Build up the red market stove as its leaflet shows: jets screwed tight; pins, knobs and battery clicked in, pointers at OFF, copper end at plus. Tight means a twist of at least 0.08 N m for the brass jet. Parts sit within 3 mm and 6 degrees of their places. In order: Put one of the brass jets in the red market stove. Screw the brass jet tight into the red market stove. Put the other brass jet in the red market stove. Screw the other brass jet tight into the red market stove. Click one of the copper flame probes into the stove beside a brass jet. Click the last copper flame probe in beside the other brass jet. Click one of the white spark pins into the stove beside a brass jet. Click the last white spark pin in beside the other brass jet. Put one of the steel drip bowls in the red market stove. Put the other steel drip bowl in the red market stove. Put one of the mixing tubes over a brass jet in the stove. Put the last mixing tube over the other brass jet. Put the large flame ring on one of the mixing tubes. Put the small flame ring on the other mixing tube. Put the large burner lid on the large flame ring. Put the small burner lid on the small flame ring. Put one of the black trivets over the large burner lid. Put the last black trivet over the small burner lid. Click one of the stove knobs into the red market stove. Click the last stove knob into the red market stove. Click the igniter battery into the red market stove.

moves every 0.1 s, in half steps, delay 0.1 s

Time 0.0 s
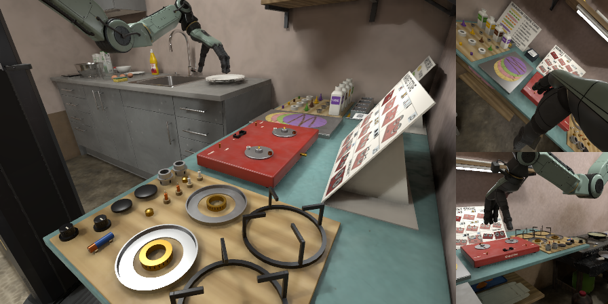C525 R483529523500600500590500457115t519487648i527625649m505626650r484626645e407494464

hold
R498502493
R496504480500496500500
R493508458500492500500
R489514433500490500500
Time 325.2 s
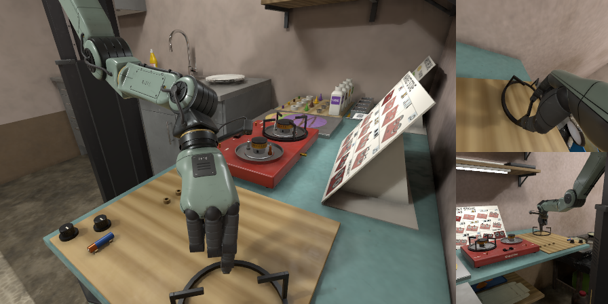C525 R498577318503599485518485403027t519522649i520585651m508552589r487548580e424509412

Rt501521496i502485495m500500496r500500496
Rt501521496i502484496
Rt501521496i502483496m500500496r500500496
Rm500500496
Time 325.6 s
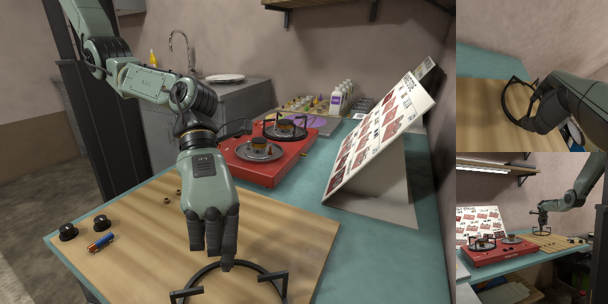C525 R498578318503599485518485403025t519524648i520584650m508552586r487548576e424509412

Ri503482496m500500496r500500497
Rt502520496m500500496r500501497
R500496500
R500492500m500500496r500501497
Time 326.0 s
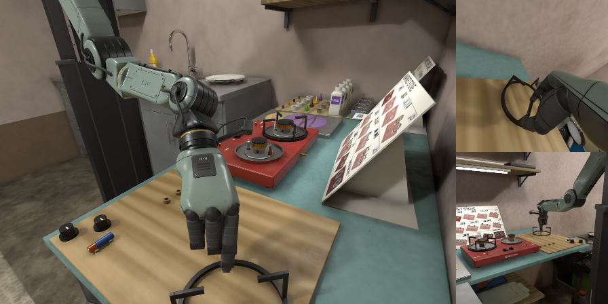C525 R498578318503599485518485403024t519525648i520584650m508552580r487549572e424509412

R500484500
R500474500m500501497r500501497
R500470500
R498476499
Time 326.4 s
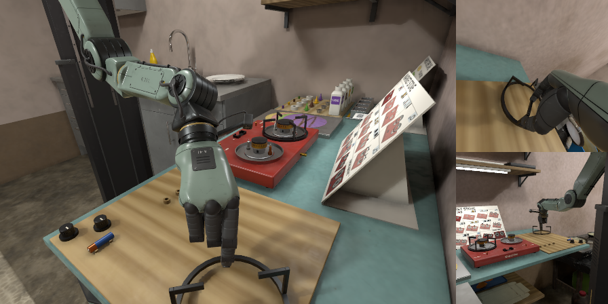C525 R498574318503599485518485403025t520525648i520585650m508553577r487550569e424509413

R498484499m500501499r500502499
hold
R500496500
hold
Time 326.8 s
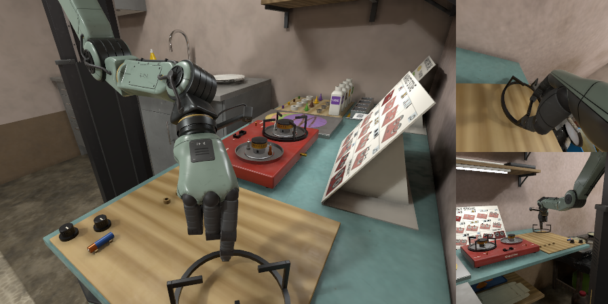C525 R498571317503599486518485403025t520525648i520585650m508554576r487552567e423510413

hold
hold
R502494511
R504492525
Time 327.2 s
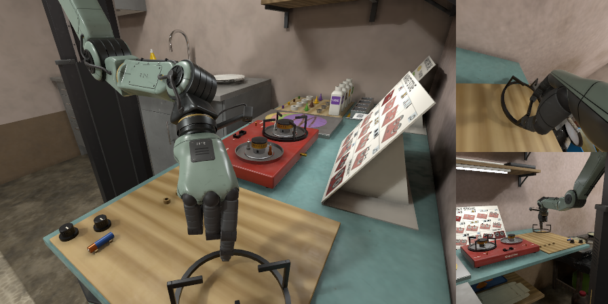C525 R498571318503599486518485403025t520525648i520585650m508554576r487552567e423510413

R508488545
R512482565498500499500
R517476586
R519472599498500499500
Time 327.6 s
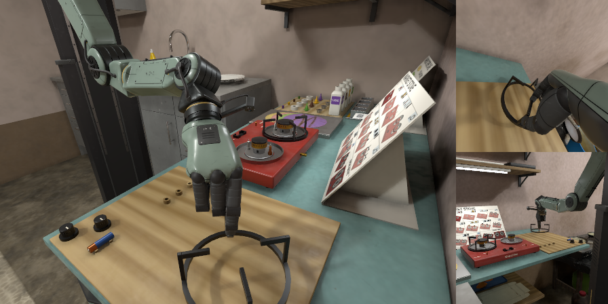C525 R500568329503599485518485403025t520525648i520585650m508554576r487552567e421513419

R519472606
R521472606
R521472606
R521474606500500500500
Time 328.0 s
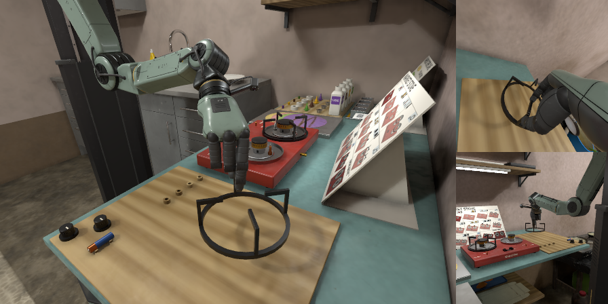C525 R504562352504599484518484403025t520525648i520585650m508554576r487552567e418519431

R521474606
R521472606
R521470606500500500500
R519472606
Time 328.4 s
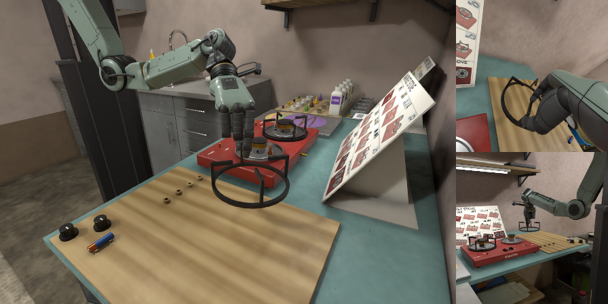C525 R509556375504599484518484403025t520525648i520585650m508554576r487552567e417521440

R521474606500500500500
R521474605
R521478606500500500500
R522484609t503519496i502481495
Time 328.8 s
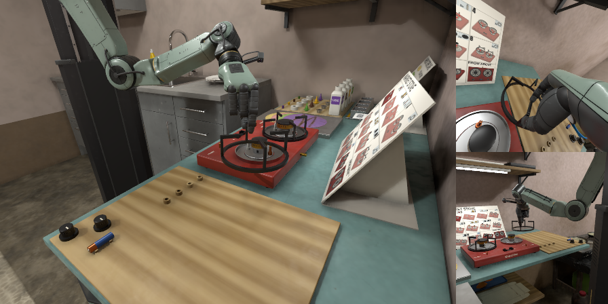C525 R513551398505599483517483403025t520525648i520585650m508554576r487552567e418522448

R522494609
R519502604500500500500
R516510588
R513518568
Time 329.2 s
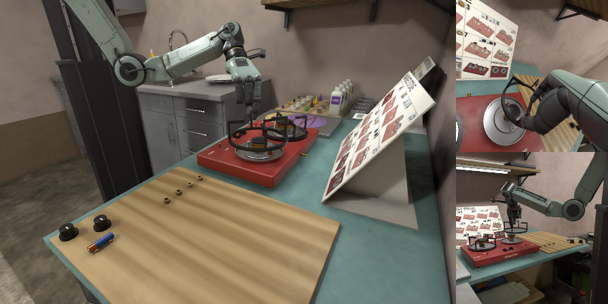C525 R517551421505598483517483403025t521525648i520585650m508554576r487552567e421521455

R509536543500500500500
R504550520
R500542506
R499528502
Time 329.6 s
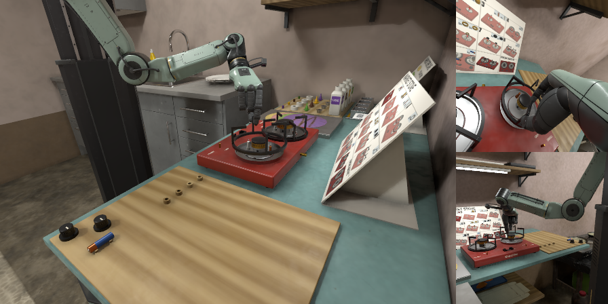C525 R519559429505598483517483403025t521525648i520585650m508554576r487552567e422520459

R499512502
hold
hold
R500498500
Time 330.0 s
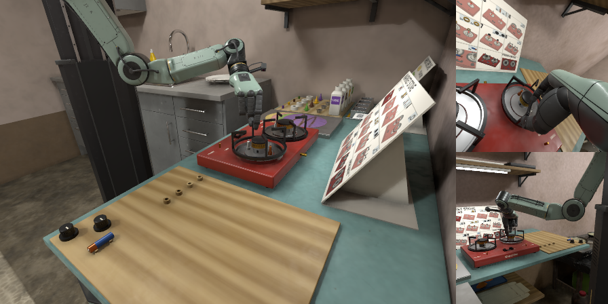C525 R519562429505598483517483403025t521525648i520585650m508554576r487552567e422520459

hold
Rt500519496
hold
hold
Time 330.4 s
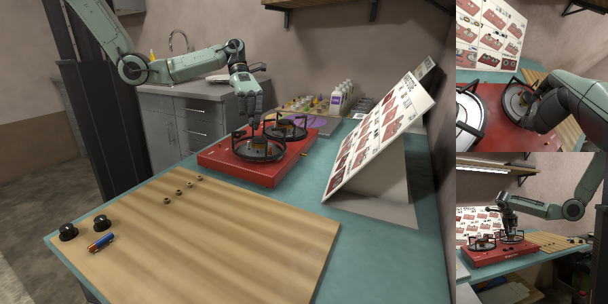C525 R519562429505599484517483403025t521525648i520585650m508554576r487552567e422520459

R498500499498498499500
R498504499498494499500
R497504501499494497500
R497504501499496497500
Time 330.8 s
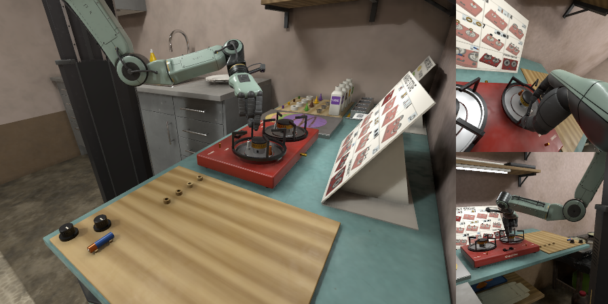C525 R519563429506598483520483404025t520525648i520585650m508554576r487552567e421521459

R497510501
R498514499498498499500
R500516500
R500514500
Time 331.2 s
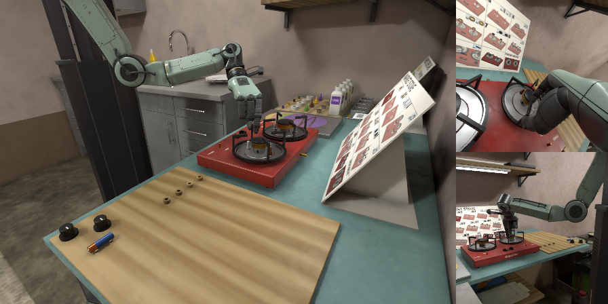C525 R519565429507598483521482404025t520525648i520585650m508554576r487552567e419521458

R499508502
hold
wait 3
R498500499500500500500t500510498i501490498
Rt501500500i500499500
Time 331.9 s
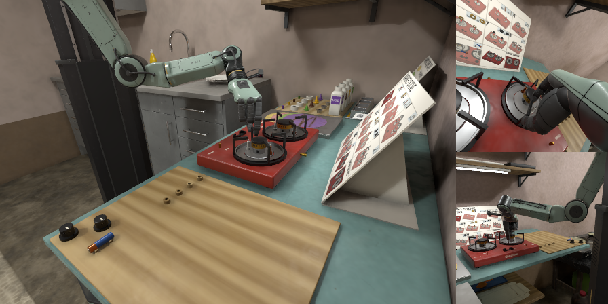C525 R519567429507598483521482404025t520525648i520585650m508554576r487552567e419521458

R500500500t500499500i500501500
hold
Rt500499500i500501500
hold
Rt500495500i500505500m500500501r500500501
Rt500494500i500507500m500499506r500498505
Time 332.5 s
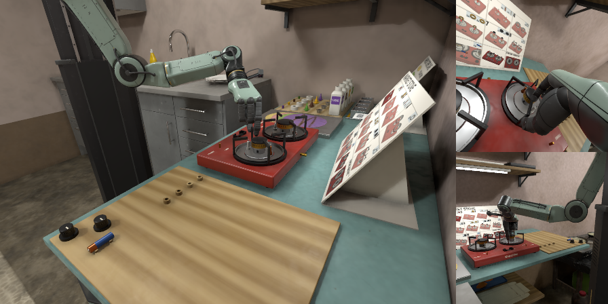C525 R519567429507598483521482404029t520522648i519587650m508554576r487552567e419521458

Rt500495500i500505500m500499507r500499506
Rt500499500m500500507r500499506
Rt500501500m500500507r500499506
Rt500502500m500500506r500498505
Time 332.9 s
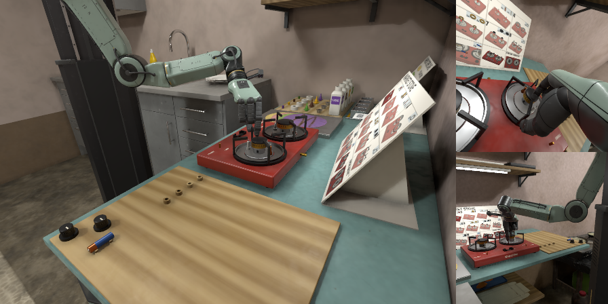C525 R519567429507598483521482404036t520518648i519593650m508553583r487551574e419521458

Rm500499505r500498505
hold
hold
R500494500
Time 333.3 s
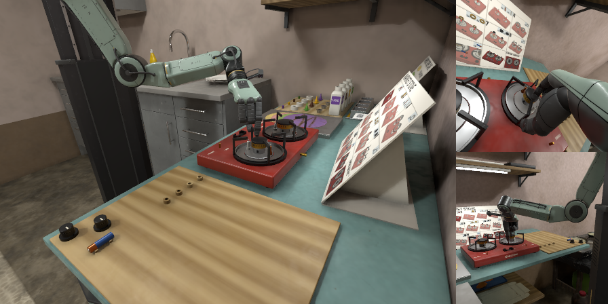C525 R519567429507598483521482404034t520519648i519593650m508552589r487548580e419521458

R500484500
R500472500
R500466500
R500470500
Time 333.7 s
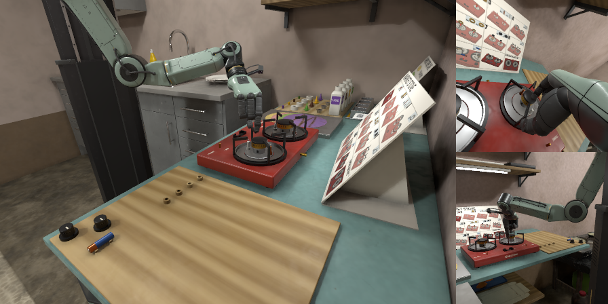C525 R519563429507598483521482404034t520519648i519593650m508552589r487548580e419521458

R498480499
hold
R500498500
hold
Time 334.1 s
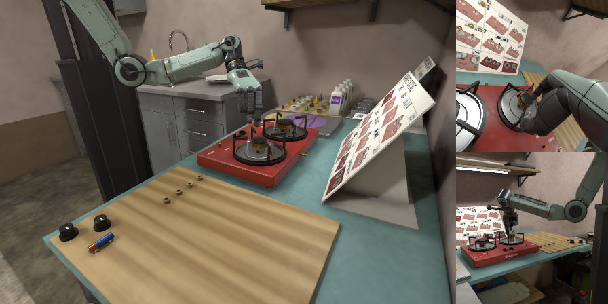C525 R519559429507598483521482404034t520519648i519593650m508552589r487548580e419521458

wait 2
Rt500497501i501505501m499500505
Rt500487502i504513502m498504525
Rt500478501i507524501m498529550
Rt500477499i509525498m499556552
Rt500480498i504514498m502567535
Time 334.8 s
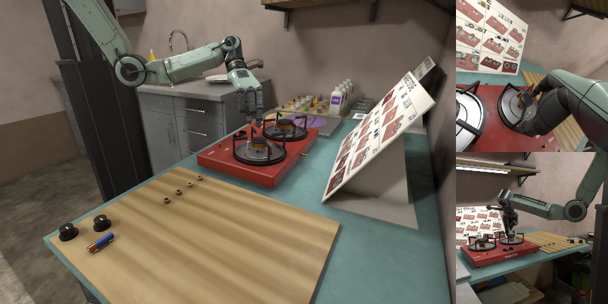C525 R519559429507598483521482404055t520507650i523607652m506556615r487548580e420521459

Ri505509498m502547512
Rm502524501
hold
hold
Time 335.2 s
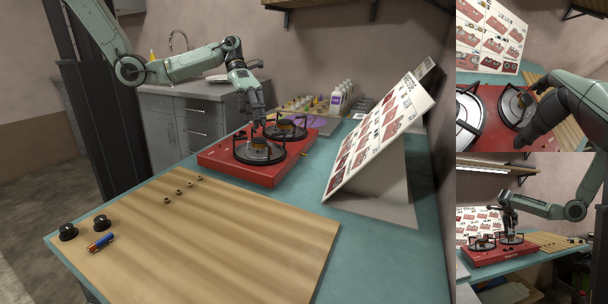C525 R519559429507598483521482404115t520488648i530624649m508623650r487548580e420521459

R492496493500496500500t500505501i500497501m500499500
R481494483502492501500t500508501i500493501m500495500
R463492466502486501500t500511501i500490501m500491500
R447488450502478501500t500511500i500490500m500489500
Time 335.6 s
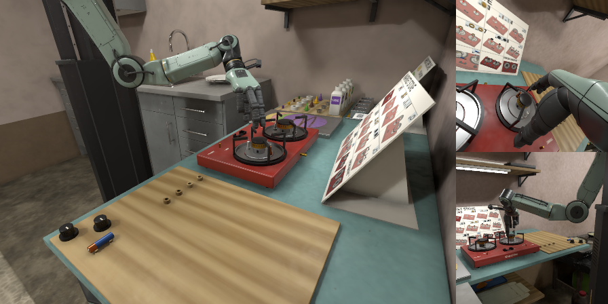C525 R517559428507598484524483405112t520492649i531622650m508624650r487548580e417522458

R432492439504472501500t499511500i500490499m500489500
R422496431504468501500t499511500i500490499m500489500
R421506429503466503500t500511500i500490500m500489500
R423514429503466503500t500511500i500490500m500489500
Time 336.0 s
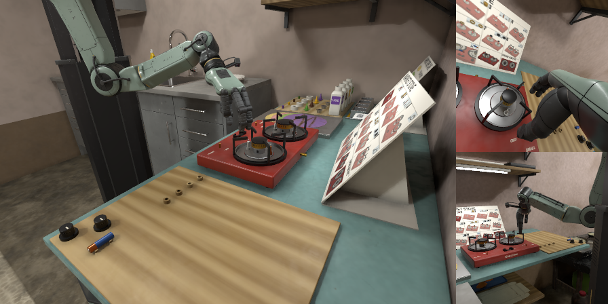C525 R503557415509599488543485411084t519505649i531608650m508610650r487548580e398528453

R426520432503470503500t500511500i500489500m500489500
R430520438501472503500t500510500i500489500m500489500
R433520441501472503500t500509500i500489500m500489500
R435520442501474503500t500509500i500490500m500489500
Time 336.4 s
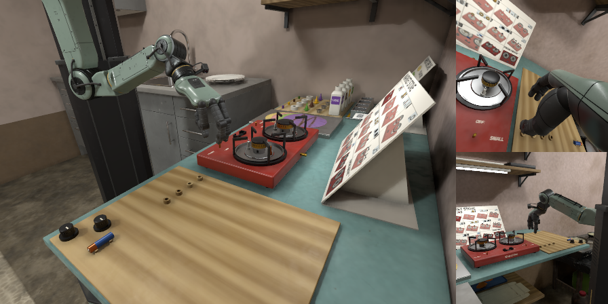C525 R487561401509599493564489424058t519518649i531595650m508596650r487548580e381530453

R437518443501474503500t500502500i500495500m500495500
R439518443499474502500t500502500i500497500m500495500
R438520445499474504500m500499500
R437520445501474504500t501507499i500496499m500497499r500500498
